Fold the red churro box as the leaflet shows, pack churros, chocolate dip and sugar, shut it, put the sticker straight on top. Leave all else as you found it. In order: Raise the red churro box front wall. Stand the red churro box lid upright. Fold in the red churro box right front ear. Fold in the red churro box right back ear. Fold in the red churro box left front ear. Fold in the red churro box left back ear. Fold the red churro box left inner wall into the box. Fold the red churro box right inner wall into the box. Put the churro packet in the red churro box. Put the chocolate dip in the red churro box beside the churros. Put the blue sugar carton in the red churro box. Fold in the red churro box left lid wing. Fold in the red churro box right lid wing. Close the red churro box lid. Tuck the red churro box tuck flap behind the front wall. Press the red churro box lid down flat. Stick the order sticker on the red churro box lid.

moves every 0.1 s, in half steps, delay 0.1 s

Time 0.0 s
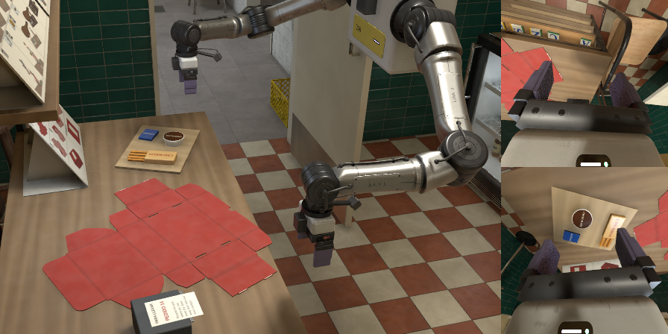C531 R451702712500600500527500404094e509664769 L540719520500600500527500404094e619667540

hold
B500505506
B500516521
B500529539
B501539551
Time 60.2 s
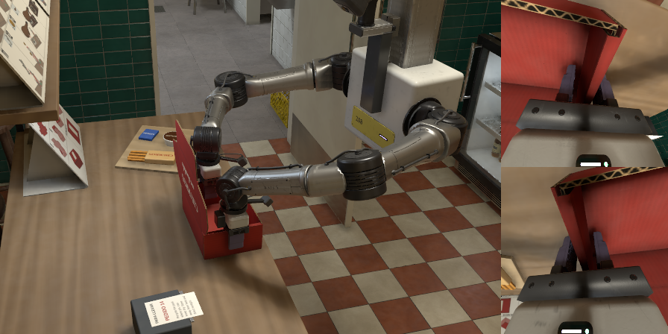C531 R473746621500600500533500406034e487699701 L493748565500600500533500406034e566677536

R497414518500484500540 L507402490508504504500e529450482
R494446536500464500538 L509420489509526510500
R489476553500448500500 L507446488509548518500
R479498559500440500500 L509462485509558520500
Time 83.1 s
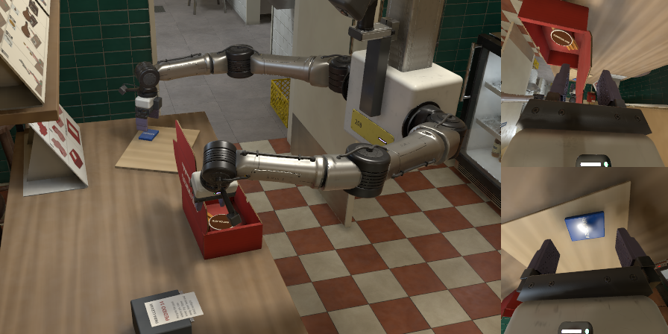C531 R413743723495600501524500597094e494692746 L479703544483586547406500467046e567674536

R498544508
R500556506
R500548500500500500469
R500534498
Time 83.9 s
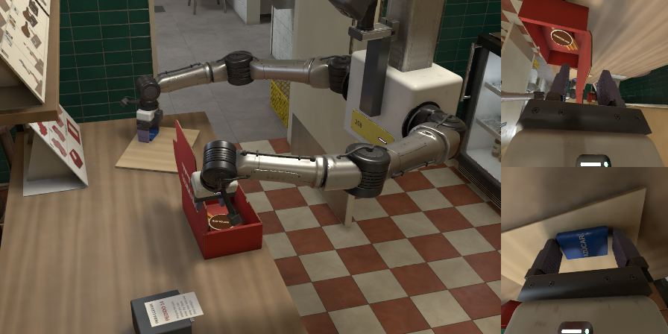C531 R413755724495600501524500597080e494697745 L479703544483586547406500467046e567674536

R500500502
hold
hold
R500500500500500500492
hold
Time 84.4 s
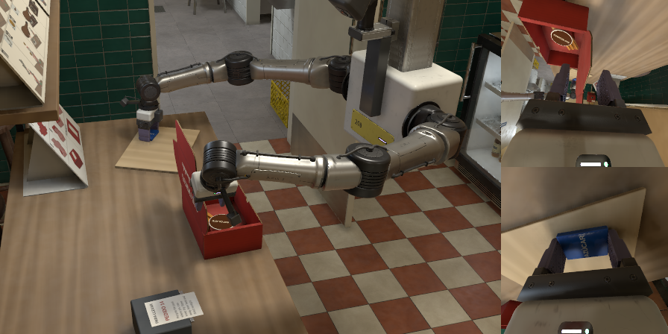C531 R413755724495600501524500597069e494697745 L479703544483586547406500467046e567674536

hold
R500478500
R502456496500502500500
R511442483500512500500
R524444463500524500500
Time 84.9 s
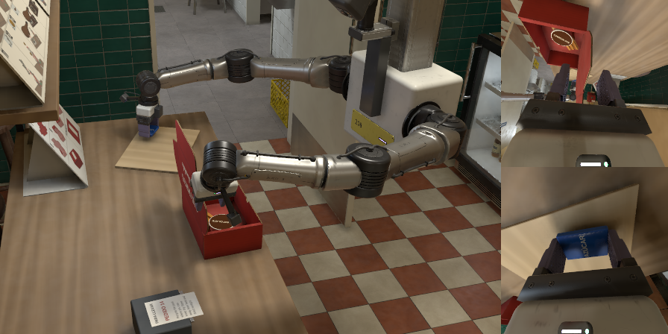C531 R414749723495600502526500597069e494696746 L479703544483586547406500467046e567674536

R541460440500538500500e505478518
R554478421500550500500e503482512
R559488412500556500500
R561488410500558498500
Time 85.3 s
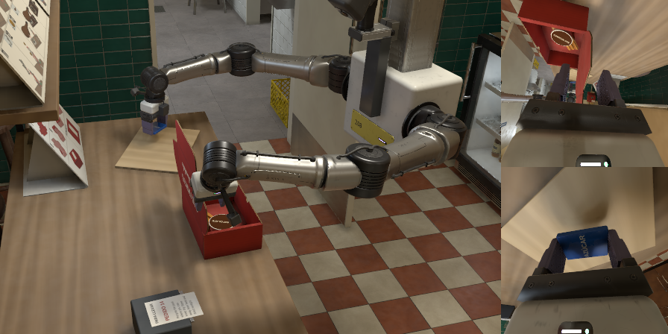C531 R423742710495600503553500585069e495691750 L479703544483586547406500467046e567674536

R559488410500558498500
R559488410500558498500
R559490412500558498500
R561490410500558498500
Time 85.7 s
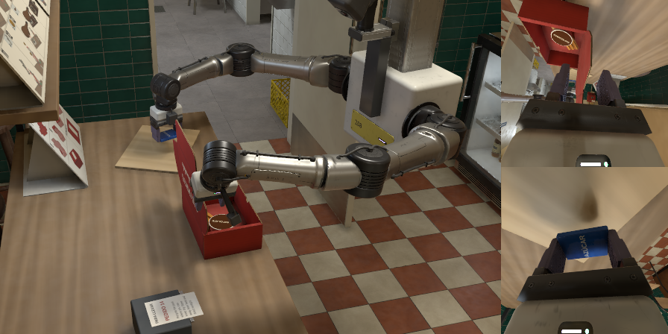C531 R436739691497600505584500555069e494691748 L479703544483586547406500467046e567674536

R559488410500558500500e484492463
R559488410500558500500
R559486412500558500500
R561488410500558498500
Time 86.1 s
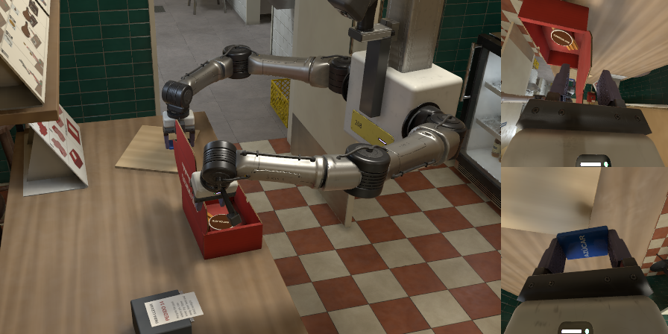C531 R448736672499600506599500516069e491690740 L479703544483586547406500467046e567674536

R559488410500558498500
R559488412502558500500
R559488412502558500500e486492439
R559488410500556500500
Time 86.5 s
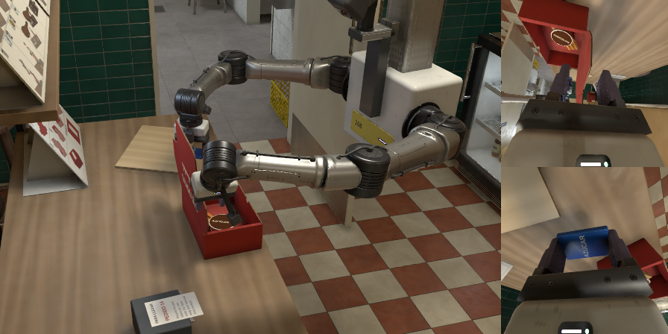C531 R461734654502600507596500473069e488690729 L479703544483586547406500467046e567674536

R557490409500558500500
R555494407500558500500
R551496407500558498500
R549496405500558500500e499496416
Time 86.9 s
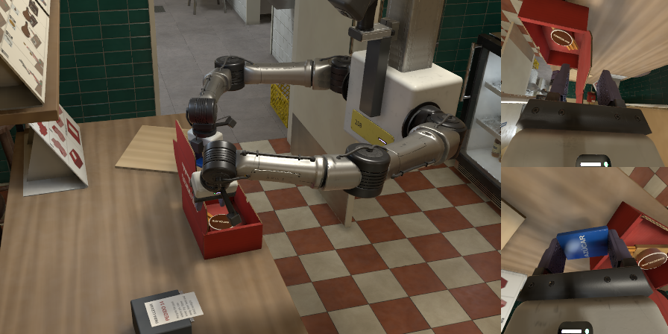C531 R474732632506600506574500432069e486690710 L479703544483586547406500467046e567674536

R549498405500558500500
R547498407500556500500
R539500420500548500500
R530500436500538500500
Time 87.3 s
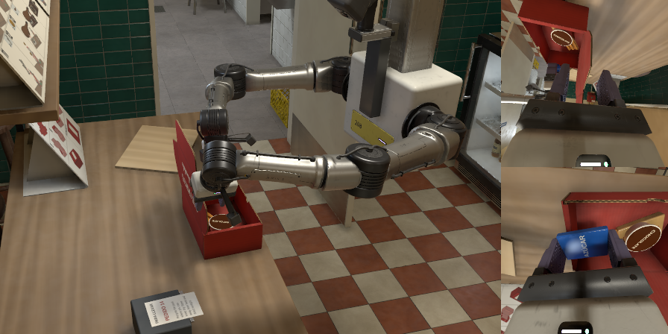C531 R484732612507600504542500409069e487690692 L479703544483586547406500467046e567674536

R518500465498522500500
hold
R498500502500500500500
R498500502
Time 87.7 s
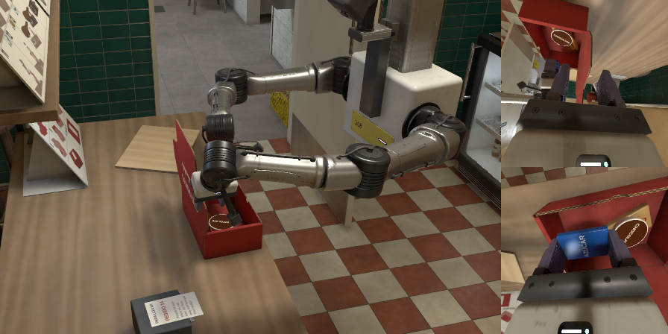C531 R486732608508600502533500405069e488690688 L479703544483586548406500467046e567674536

R500506500
R500538500
R500574500
R502592500e504542500
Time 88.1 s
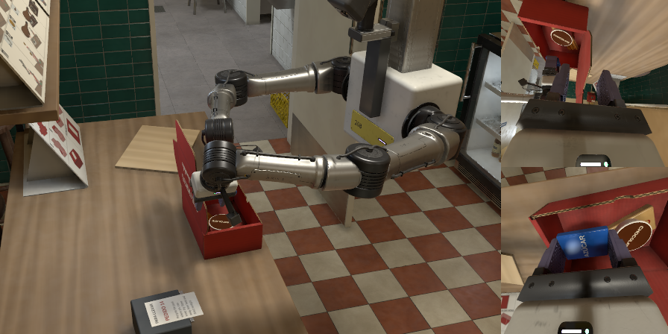C531 R486737608508600503533500406069e488692688 L479703544483586547406500467046e567674536

R502590500
R500570500
R500548500
R500524498
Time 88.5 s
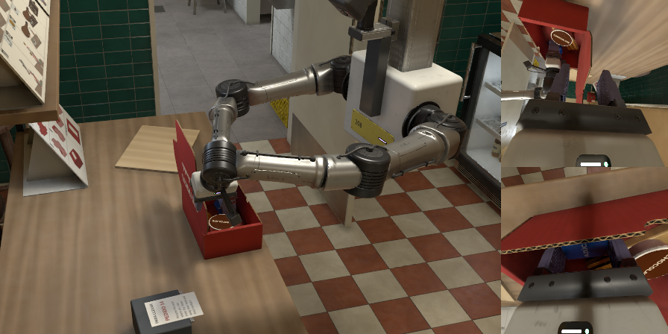C531 R486754608508600503533500406069e489701688 L479703544483586547406500467046e567674536

R498514500
hold
hold
hold
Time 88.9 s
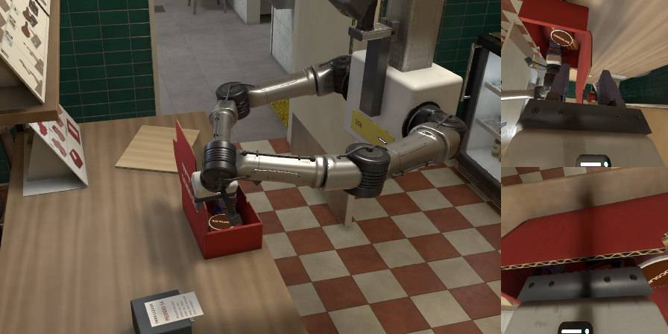C531 R486756608508600503533500406069e489703688 L479703544483586547406500467046e567674536

R500500500500500500510
hold
hold
hold
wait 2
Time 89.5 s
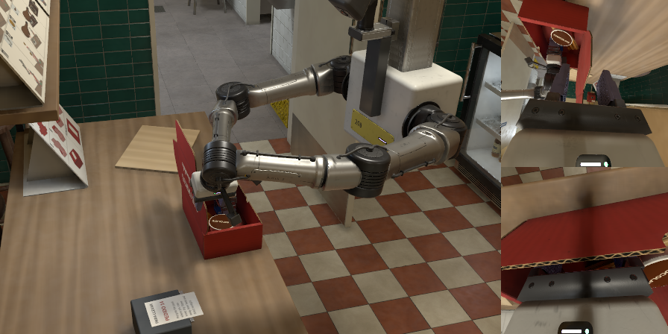C531 R486756608508600503533500406079e489703688 L479703544483586547406500467046e567674536

R502484500
R500458500
R498430500
R498406498e494450498
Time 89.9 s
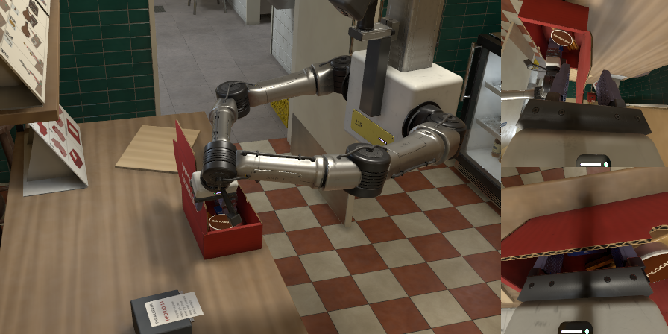C531 R486753608508600503533500406079e489701688 L479703544483586547406500467046e567674536

R498404504498492502467e493442510
R493416514492478502500
R487436525484464505500
R482450529480452507500
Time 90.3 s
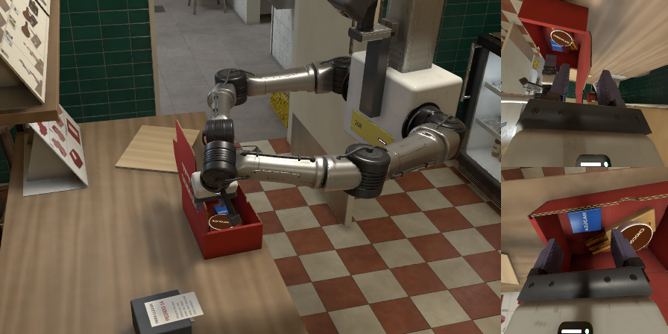C531 R485734609506600500540498408079e487691691 L479703544483586547406500467046e567675536

R480460531478446509500
R480464533476444509500
R482464533476444507500
R482464533476444507500
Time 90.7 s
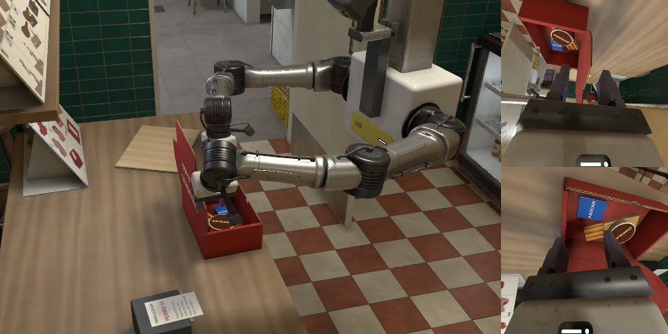C531 R481724616502599486571488431054e486689703 L479703544483586547406500467046e567674536

R482462533476444509500
R482462533476444509500e503500558
R482462533476442507500e505500554
R482464533476444507500e505500546
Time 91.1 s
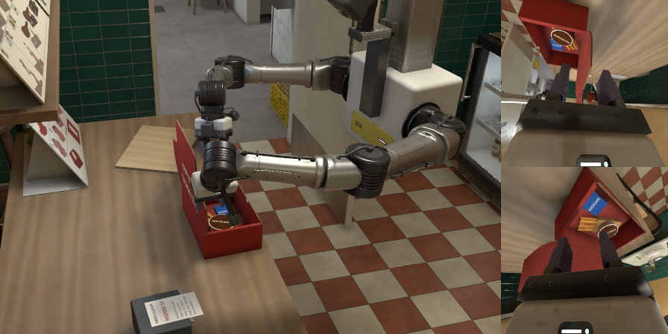C531 R478716623505595470593485468046e486689716 L479703544483586548406500467046e567674536

R482466533476444509500
R482466531476444509500
R471464524478448509500
R453470515482458507500
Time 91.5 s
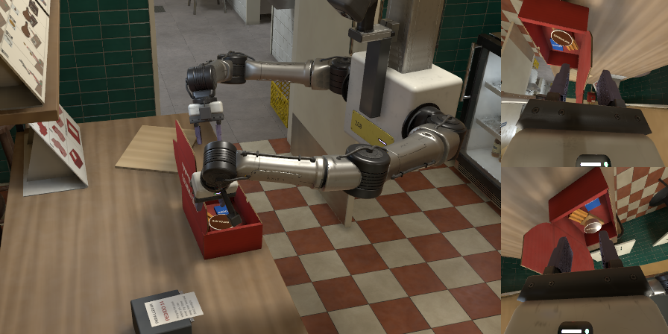C531 R474708630515590458599489511046e487690725 L479703544483586548406500467046e567674536

R432476502488472505500
R413486485
R408492475500496500500
R420494474
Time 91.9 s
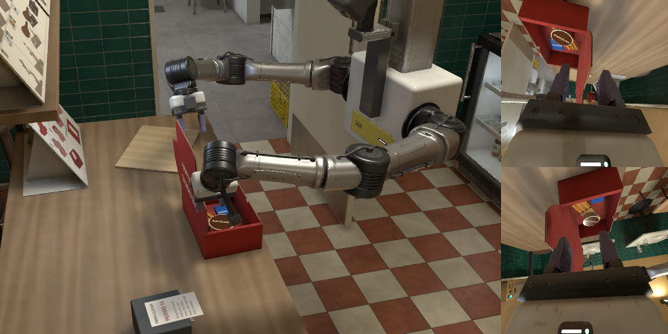C531 R460703631521586454594494533046e486690720 L479703544483586547406500467046e567674536

R447498483e497482456
R478500493
hold
hold
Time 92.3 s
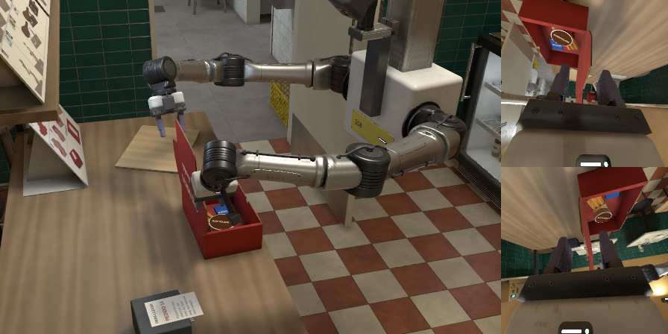C531 R449702627522586455594494534046e486687710 L479702544483586547406500467046e567674536

hold
R505526484498502502490 L491526511502500496490
R512554471498502504460 L483552523502500492460
R516562469500500502460 L486562531502500494460
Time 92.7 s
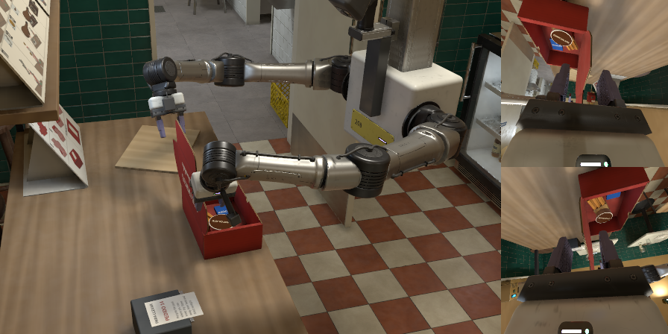C531 R449706625521586454594495533046e486690710 L478706545485586548406502467046e564677538

R513546477500500502460 L493546526500500498460
R507526484500500500460 L497528514500500500467
R504508494500500500465
R500500500
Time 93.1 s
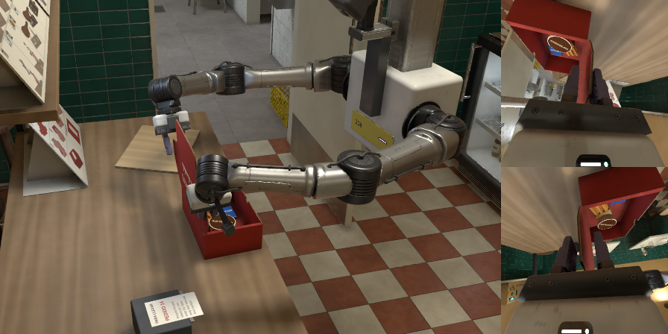C531 R452715621520587454594496533026e486693708 L476714550487587548406504467015e563680539

hold
hold
hold
hold
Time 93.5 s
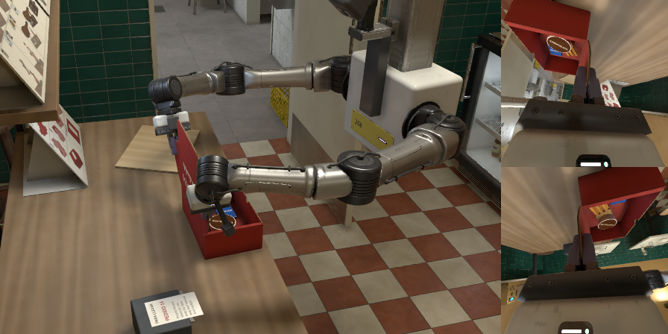C531 R452715621520587454594496533002e486694709 L476715550486586548406504467002e563680538

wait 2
R506500502500514500500 L504500502500484500500
R510500503500532502500 L510498505498468500500
R518500503502548502500e501496544 L517498509498454500500e557486451
R522500501502556502500e503492544 L519500511498444500500e561480452
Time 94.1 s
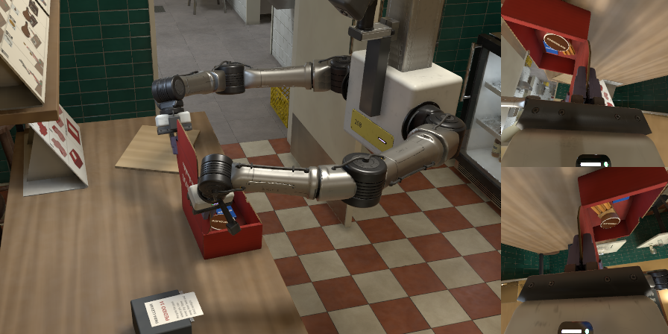C531 R453714621512587452598497518002e486694714 L478714551479587545412503453002e570679532

R522500499502560502500e502490534 L517498513498438500500e556472461
R522500497502562502500e501488522 L517500515498438500500e544470471
R522500495502562502500 L515500517498438500500e535466482
R522500493500560502500 L513500517498440500500e526464491
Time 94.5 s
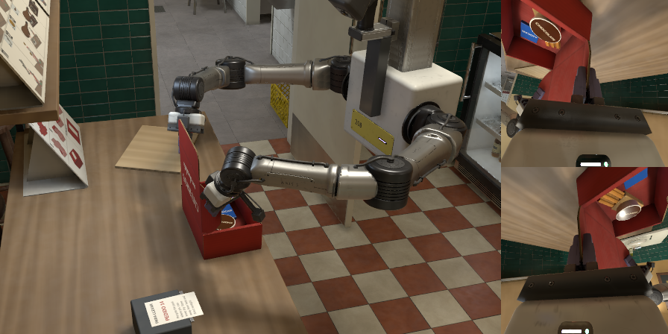C531 R457714621491587452598498479002e486692719 L481714553463587532437501423002e579675526

R522500491500560502500 L511500519498440502500e514460499
R521502489498562504500 L511500519498438504500
R521502487498562506500 L509502522498438506500
R521504487496560508500 L509504522498440508500
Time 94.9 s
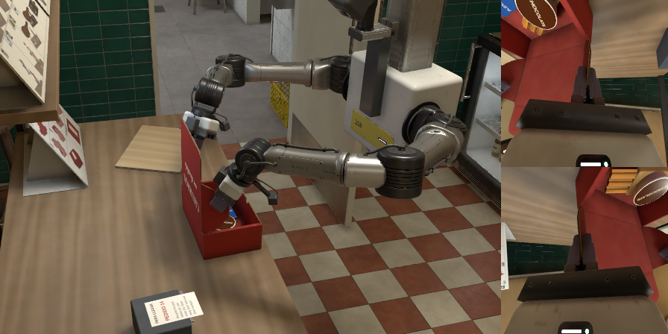C531 R462715620468586460579500438002e486690718 L483715557450586511477499403002e583667525

R521506487493556512500 L509506522499444512500
R523508489491552515500 L511508521497448516500
R524510491487544519500 L513510521497456522500
R524514495485534523500 L515514517497464526500e492502504
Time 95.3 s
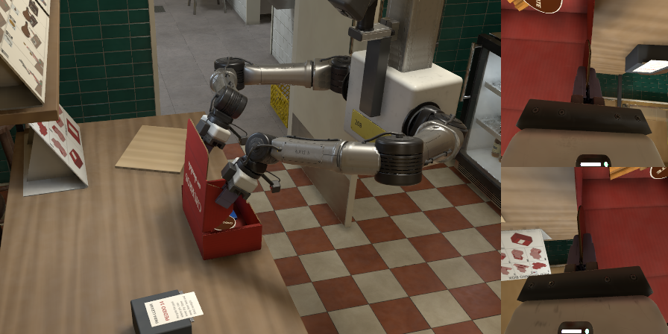C531 R466716617447581474546501411002e486690710 L486716562442580487519498402002e582662527

R524518499486522527500 L517518515494476530500
R524522503486514531500e502520494 L519520511492486533500
R522524505486506535500e502522500 L521522509488494535500
R522526507488500535500e502524504 L520524507488500533500
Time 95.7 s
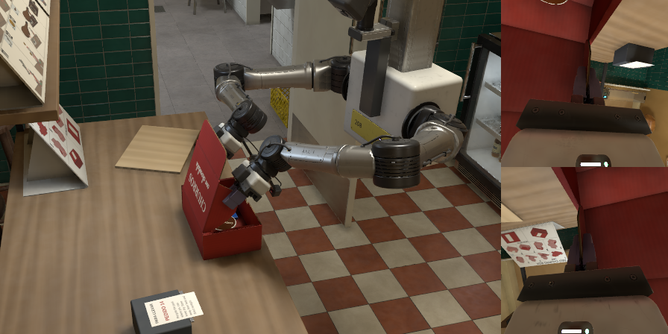C531 R471719617428565477529498404002e486694707 L489719565429565473537502407002e581665527

R520528507488498535500e502524504 L518526507486502533500
R518528507490496535500e502528506 L518526505486502533500
R514528507492496533500e504530502 L514526503486504529500
R512526505494496528500e504526500 L510524503487504525500
